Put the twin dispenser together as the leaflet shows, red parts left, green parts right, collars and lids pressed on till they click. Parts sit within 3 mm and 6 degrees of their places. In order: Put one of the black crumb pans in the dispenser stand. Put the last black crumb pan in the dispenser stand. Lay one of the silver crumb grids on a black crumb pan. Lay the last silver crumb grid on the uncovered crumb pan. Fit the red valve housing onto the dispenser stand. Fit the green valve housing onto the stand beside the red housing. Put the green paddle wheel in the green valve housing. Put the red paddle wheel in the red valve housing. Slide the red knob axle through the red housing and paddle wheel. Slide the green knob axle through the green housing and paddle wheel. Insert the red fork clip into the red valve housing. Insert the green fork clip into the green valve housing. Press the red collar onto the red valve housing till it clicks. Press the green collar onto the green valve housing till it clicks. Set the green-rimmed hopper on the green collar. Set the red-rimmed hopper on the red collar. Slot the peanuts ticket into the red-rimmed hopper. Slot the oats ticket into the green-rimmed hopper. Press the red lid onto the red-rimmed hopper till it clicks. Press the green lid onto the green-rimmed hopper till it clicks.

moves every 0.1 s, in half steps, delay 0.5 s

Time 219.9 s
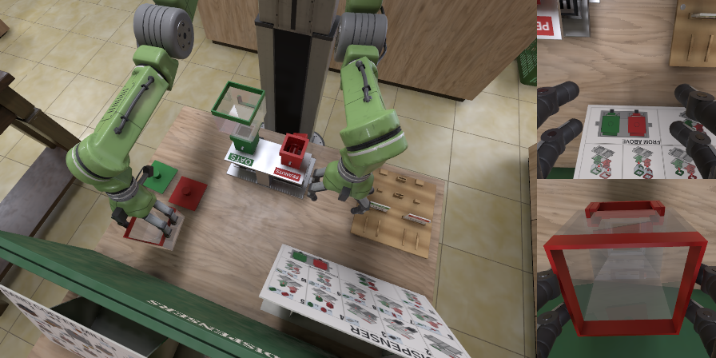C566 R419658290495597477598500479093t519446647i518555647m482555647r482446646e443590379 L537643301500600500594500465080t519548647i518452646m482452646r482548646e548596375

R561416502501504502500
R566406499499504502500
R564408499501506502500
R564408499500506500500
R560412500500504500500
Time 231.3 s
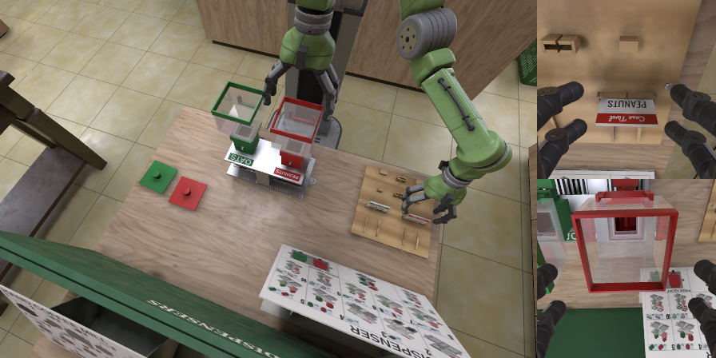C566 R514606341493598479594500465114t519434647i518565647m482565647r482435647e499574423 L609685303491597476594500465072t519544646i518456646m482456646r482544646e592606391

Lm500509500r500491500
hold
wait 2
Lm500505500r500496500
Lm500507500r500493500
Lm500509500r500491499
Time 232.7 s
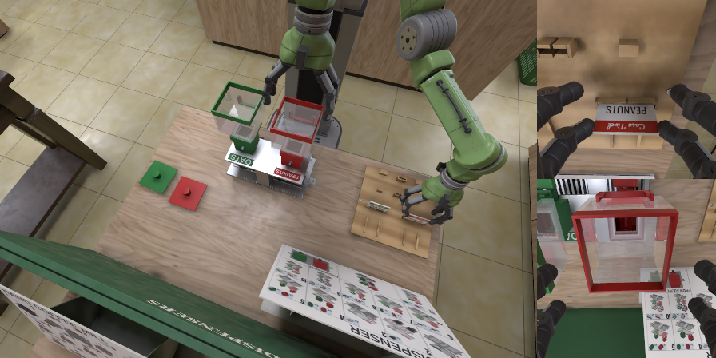C566 R514606341493598479594500465114t519434647i518565647m482565647r482435647e499574423 L609687303491596475594500465072t519544646i518456646m482464647r482536647e592607390

L499468502
L499460502
L499458502
L499464502500502500500
L499476502
hold
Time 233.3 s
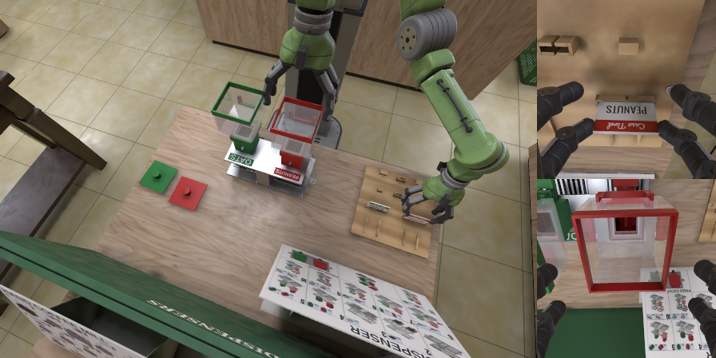C566 R514606341493598479594500465114t519434647i518565647m482565647r482435647e499574423 L609685303491597475594500465072t519544646i518456646m482464648r482536647e592606391

hold
hold
R477494500e492508494 L482484509501502496500
R453488494498500501500 L460466519504504491500
R427482491494500502500 L439450527506508486500
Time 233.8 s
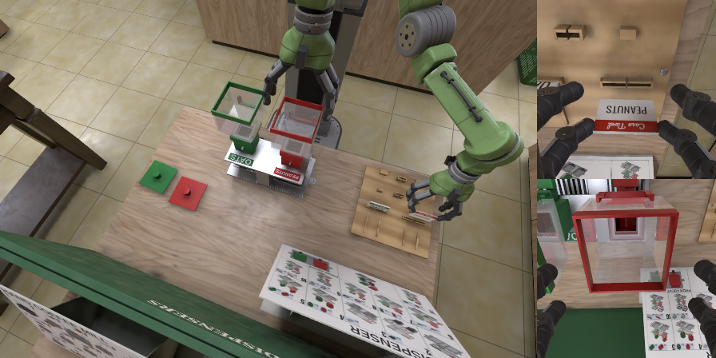C566 R514606341493598479594500465114t519434647i518565647m482565647r482435647e499574423 L608677303491596475593499464072t519544646i518456646m482464648r482536647e592606392

R410480489494500502500 L426440533508510483500
R403480487494500502500 L421436536507510481500
R403478485494500502500 L421436538507510481500
R406478484493502504500 L424436542508512483500
R413478485493502504500 L427436545508512483500
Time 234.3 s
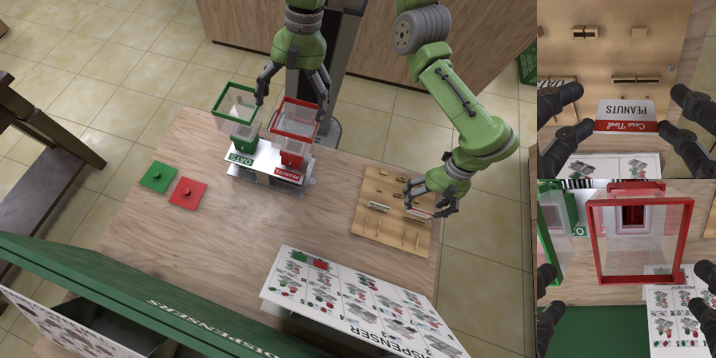C566 R506605339492597478594500465114t519434647i518565647m482565647r482435647e496575423 L602671306496597478592495462072t519544646i518456646m482464648r482536647e588606396

R431482490495500504500 L429438553508512485500
R449488495 L434440562506512486500
R473492499496500501500 L443442574505514488500
L452448584502514493500
L457454593498510499500e506498575
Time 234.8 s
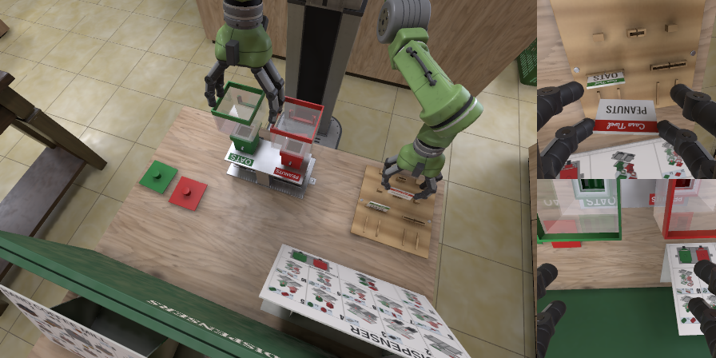C566 R482599335491596473594499465114t519434647i518565647m482565647r482435647e488575421 L583655316510598482586483452072t519544646i518456646m482464648r482536647e579605403

L460460596493506504500e514502581
L455466591491502511500
L446468583490500515500
L435468574488496518500
L427468566486492518500
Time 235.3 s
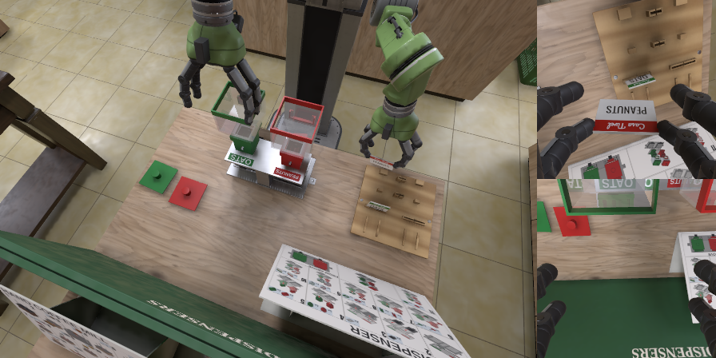C566 R475598334490595471594499465114t519434647i518565647m482565647r482435647e485575420 L570642332517597483579476444072t519544646i518456646m482464648r482536647e577603413

L421470559487490520500
L419470553489488522500
L418468548490488524500
L416470540490488525500
L413470530488488526500
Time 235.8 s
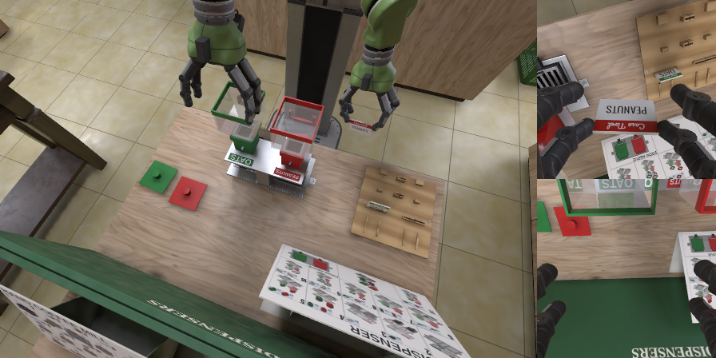C566 R475598334490595471594499465114t519434647i518565647m482565647r482435647e485575420 L556633353507596472582478447072t519544646i518456646m482464648r482536647e582602434

L416472519488486526500
L433480504492488523500
L454488492495492518500
L476494490
hold
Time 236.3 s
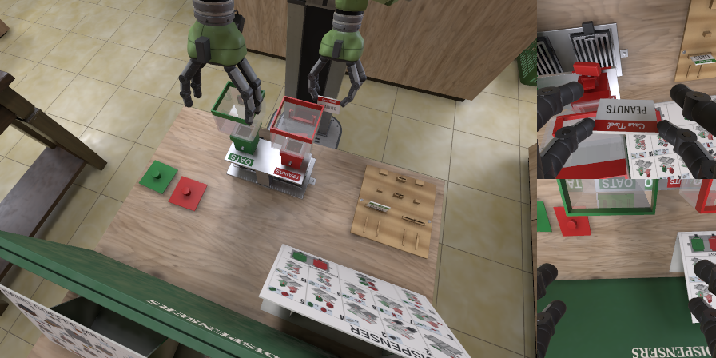C566 R475598334490595471594499465114t519434647i518565647m482565647r482435647e485575420 L535625364493592461590489458072t519544646i518456646m482464648r482536647e589599439

hold
hold
hold
hold
L501500502
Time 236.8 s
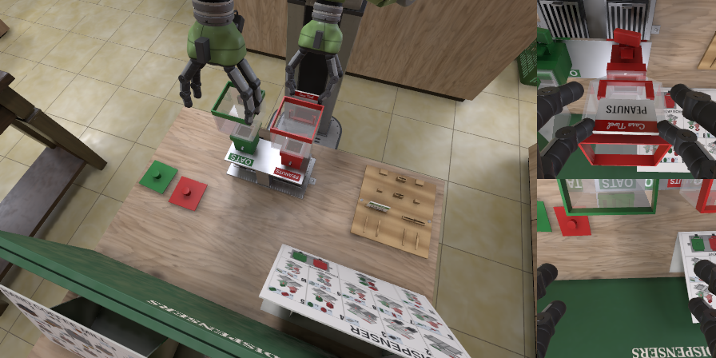C566 R475598334490595471594499465114t519434647i518565647m482565647r482435647e485575420 L522622363483588455594500465072t519544646i518456646m482464648r482536647e587600435

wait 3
L498504494498500501500
L494508487497500503500
L494510485
L495508489
L497508497
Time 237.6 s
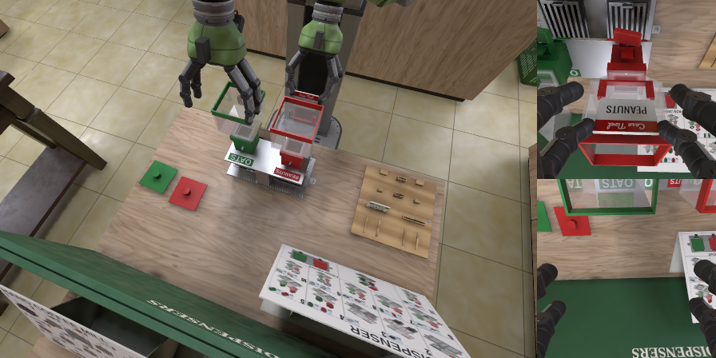C566 R475598334490595471594499465114t519434647i518565647m482565647r482435647e485575420 L522622363483588455594500465072t519544646i518456646m482464648r482536647e587600435

L498510501
L501510502
L501508502501500498500
hold
L501500502502500499500
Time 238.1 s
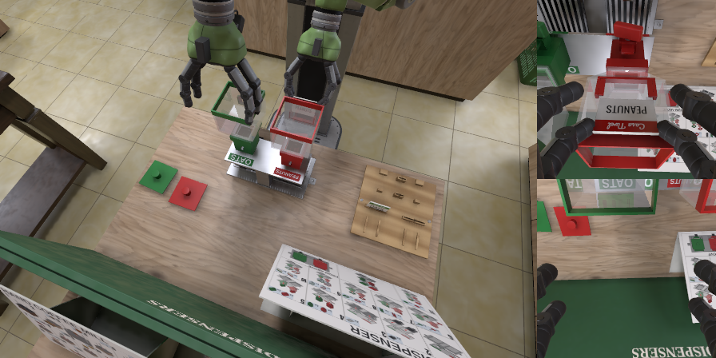C566 R475598334490595471594499465114t519434647i518565647m482565647r482435647e485575420 L521624360482587454594501465072t519544646i518456646m482464648r482536647e586601434

L501500502
hold
Lt500499500i500501500m500494500r500508500
Lm500489500r500514500
Lm500485499r500518499
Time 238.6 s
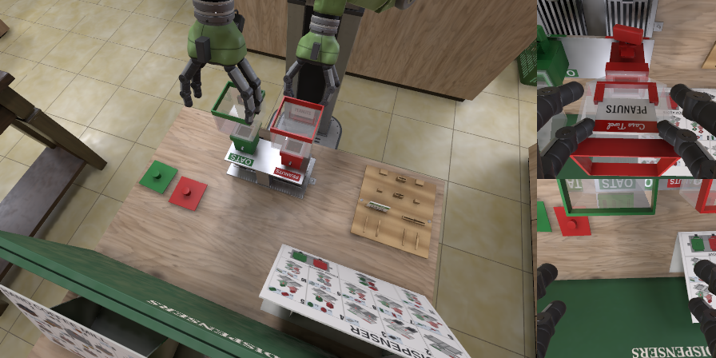C566 R475598334490595471594499465114t519434647i518565647m482565647r482435647e485575420 L521626360483588455594500465072t519544646i518456646m482464648r482536647e586602434

Lm500492499r500510499
Lm500500499r500498499
Lm500505499r500493500
Lr500493500
hold
hold
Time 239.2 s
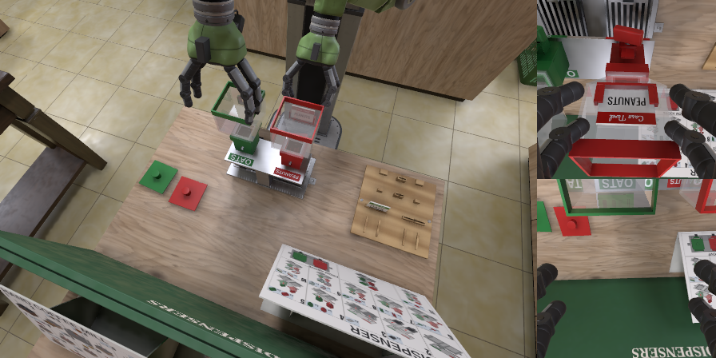C566 R475598334490595471594499465114t519434647i518565647m482565647r482435647e485575420 L521626360483588455594501465071t519543646i518457646m482456648r482547647e586602434

hold
L509496526
L520490549e533498522
L531482554502500499500e534496524
L542476538506500498500
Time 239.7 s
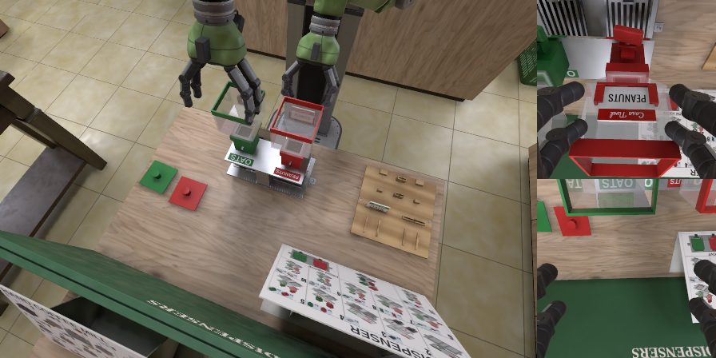C566 R475598334490595471594499465114t519434647i518565647m482565647r482435647e485575420 L521626360483588455594501465070t519543646i518457646m482457646r482544646e586602434

R501498502 L556464501509500495500e495490512
L567454465513500494500e466488497
L570450437512500492500
L566456424512500492500
L566466415510500491500
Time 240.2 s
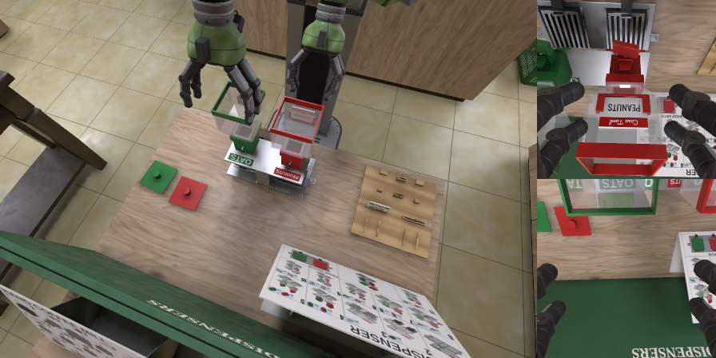C566 R475598334490595471594499465114t519434647i518565647m482565647r482435647e485575420 L527623369483588456594501465070t519543646i518457646m482457646r482543646e593601439

L565472412508500492500
L560490409508500490500
L556510408507502488500
L546536413505502486500
L538558421503502487500
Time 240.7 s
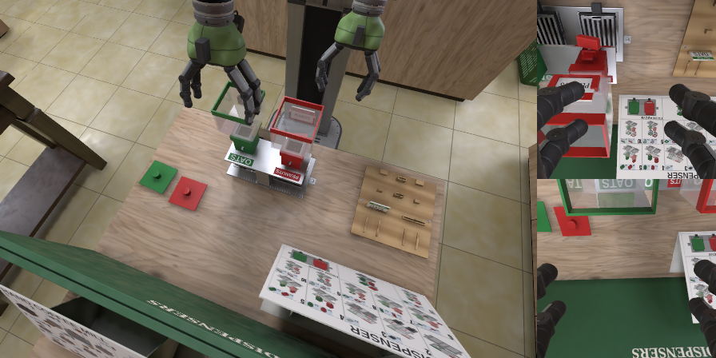C566 R475598334490595471594499465114t519434647i518565647m482565647r482435647e485575420 L544613354487593466593500464070t519543646i518457646m482457646r482543646e582595432

L533578433499500488500
L532590443497500490500
L535596455
L542596464
L547596468499498502500
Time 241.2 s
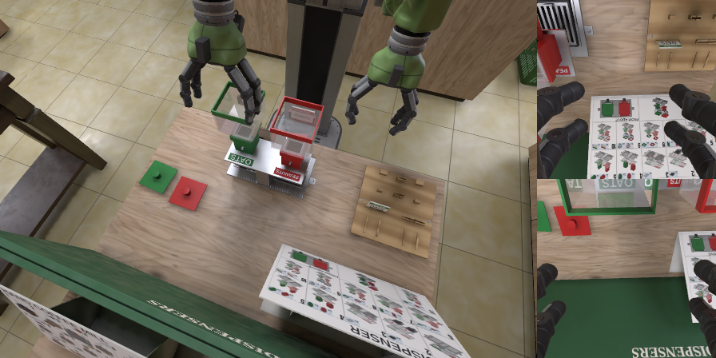C566 R475598334490595471594499465114t519434647i518565647m482565647r482435647e485575420 L556616333495596473593494463070t519543646i518457646m482457646r482543646e577593417

L553596473499498504500
L556598476498498507500
L555600483498498509500
L548600487498498509500
L539598491498496509500
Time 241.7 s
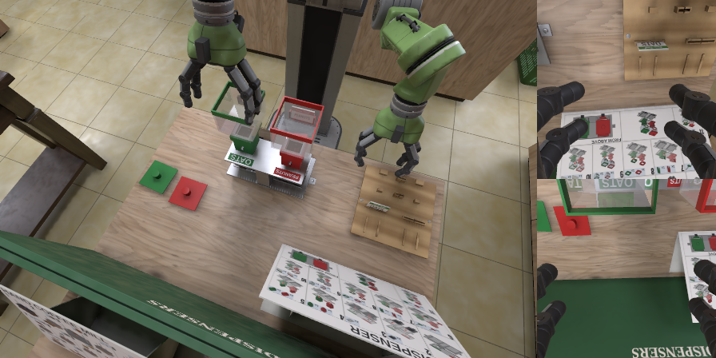C566 R475598334490595471594499465114t519434647i518565647m482565647r482435647e485575420 L566640320500596474592490462070t519543646i518457646m482457646r482543646e577602409

L526582497500498506500
L513562501499498504500
L502534501
hold
hold
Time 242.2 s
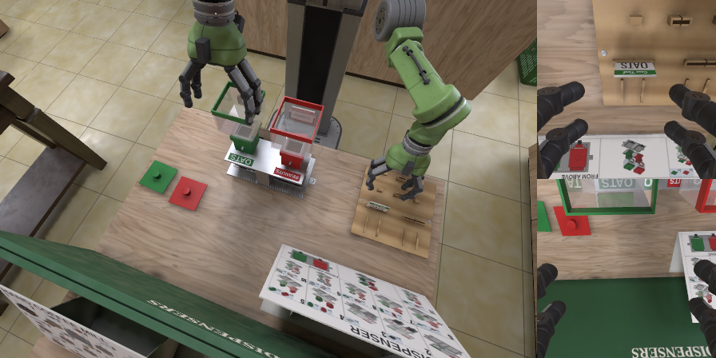C566 R475598334490595471594499465114t519434647i518565647m482565647r482435647e485575420 L579665314492597475593498464070t519543646i518457646m482457646r482543646e581608407

hold
L501498502
L500502500
L500516500
L500530500
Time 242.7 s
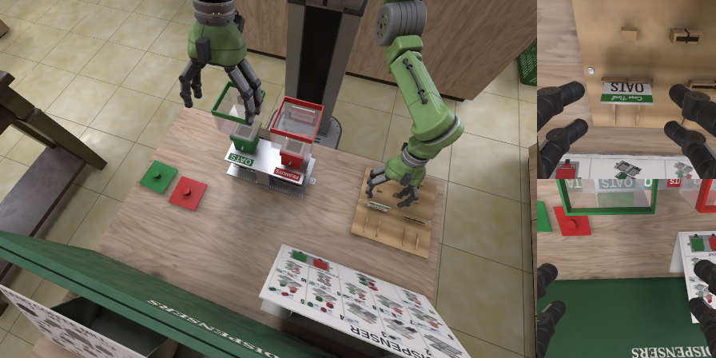C566 R475598334490595471594499465114t519434647i518565647m482565647r482435647e485575420 L582676314490596475594501465070t519543646i518457646m482457646r482543646e582610406

L498540501499500498500
L498540501
L499530502
L501518504
L501506502498500501500
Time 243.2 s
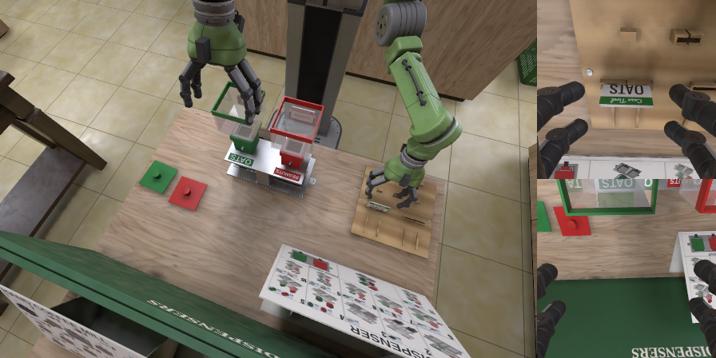C566 R475598334490595471594499465114t519434647i518565647m482565647r482435647e485575420 L582679314490596475594500465070t519543646i518457646m482457646r482543646e582611406

hold
L499498502
hold
hold
hold
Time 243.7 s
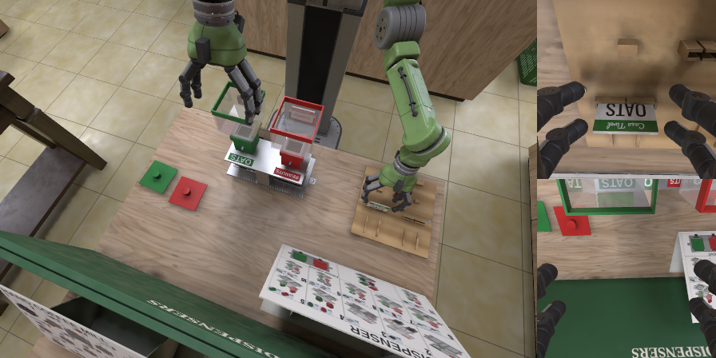C566 R475598334490595471594499465114t519434647i518565647m482565647r482435647e485575420 L582687313491596475594500465070t519543646i518457646m482457646r482543646e582612405

hold
L498496501
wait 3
L501498504
L502498506
hold
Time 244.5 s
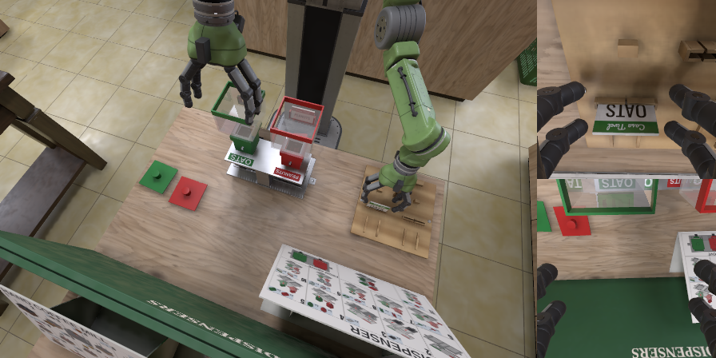C566 R475598334490595471594499465114t519434647i518565647m482565647r482435647e485575420 L581687313491596474594500465070t519543646i518457646m482457646r482543646e582612405

hold
hold
Lm500509500r500491500
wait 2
L499498502m500503500
Lm500504500r500495500
Lm500507500r500492500
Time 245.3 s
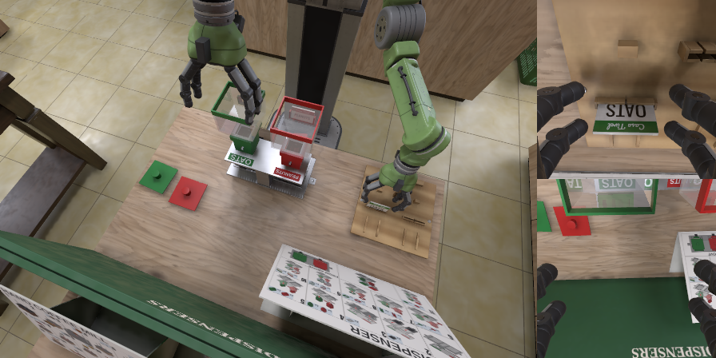C566 R475598334490595471594499465114t519434647i518565647m482565647r482435647e485575420 L582687314491596474594500465070t519543646i518457646m482457646r482543646e582612406

Lm500509500r500490500
Lm500510500r500489500
Lm500512499r500488499
Lm500513498r500487498
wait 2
L499492502
L499482502
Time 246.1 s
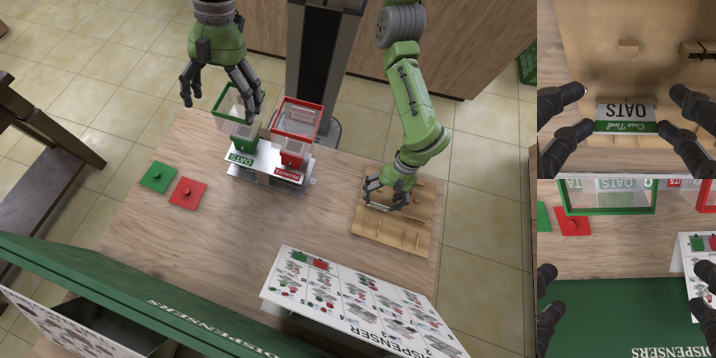C566 R475598334490595471594499465114t519434647i518565647m482565647r482435647e485575420 L582686314491596474594500465070t519543646i518457646m482464647r482535648e582612406

L498468501
L500460500
L501458502
L499464502
L499478502
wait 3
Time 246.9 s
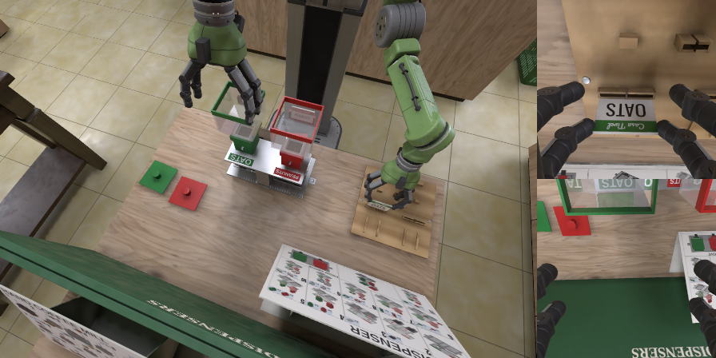C566 R475598334490595471594499465114t519434647i518565647m482565647r482435647e485575420 L581681313491596474594500465070t519543646i518457646m482464647r482535648e582611406

R476502519 L488472508502504499500
R450506539 L475444515504508499500
R424510556 L462416521503510497500
R410512566500500500500 L456402527505510496500
R401514571e469528540 L452394528506512498500
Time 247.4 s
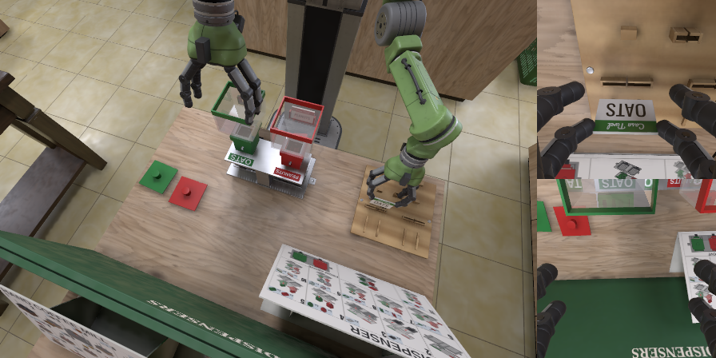C566 R475598334490595471594499465114t519434647i518565647m482565647r482435647e485575420 L581677314491596474594500465070t519543646i518457646m482464647r482535648e582611407

R403516570e473526538 L452394528506512498500e495480495
R405516568 L452396530506512498500
R405516568 L453398534508512498500
R406514567 L452398538506512500500
R405516570 L453400546504510501500
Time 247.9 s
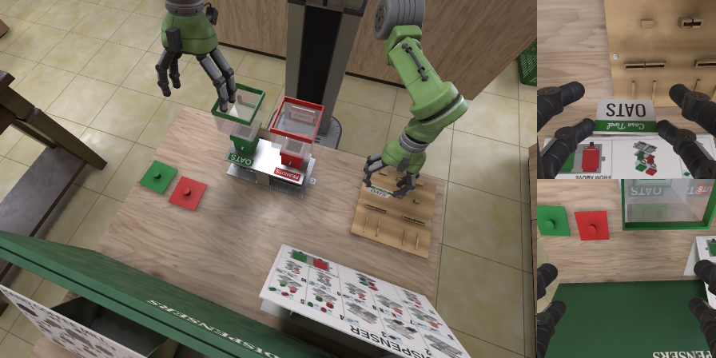C566 R460600345490595471594499465114t519434647i518565647m482565647r482435647e481578428 L574659318491597477591499459070t519543646i518457646m482464647r482535648e580608409

R406514572 L453404556502508501500
R406514572 L454412567502506501500
R407514569 L458426580499502504500
R410514564 L461442592495498505500
R426510554 L464464601493494506500
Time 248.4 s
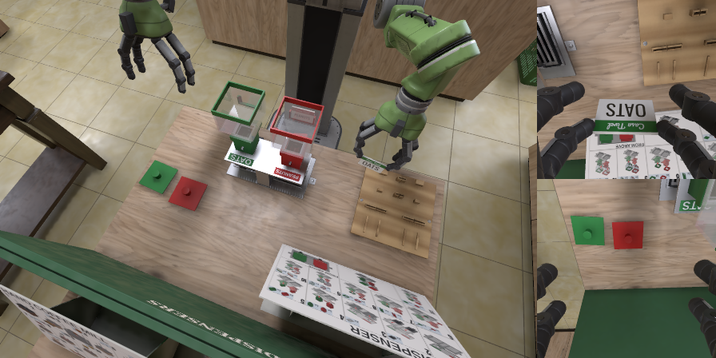C566 R435604362491595471594499465114t519434647i518565647m482565647r482435647e474583438 L562633326490598482586500450070t519543646i518457646m482464647r482535648e578601409

R447506540501500504500 L463482608492492508500
R475504521 L459500609490490509500
R494500508 L456510603490488509500
L448516597490488509500
L436520590490490509500
